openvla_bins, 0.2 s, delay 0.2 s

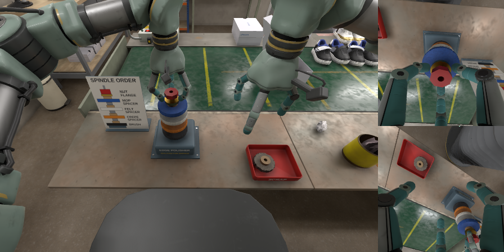R 165 -37 405, 0 64 77, -100 1 -1, 113, tips 0 -65 147, 56 32 147, -56 32 147. L -55 -101 513, 0 63 77, -84 42 -34, 50, tips 0 33 146, 29 -16 146, -29 -17 147. Base. Head 0 50. Camera 1383, 0 -64 -77

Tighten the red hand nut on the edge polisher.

128 128 128 128 128 128 203 128 128 128 128 128 128 128 128 128 128 127 127 128 129 130 76 128 124 128 124 130 128 132 131 128 128 128 128 128 128
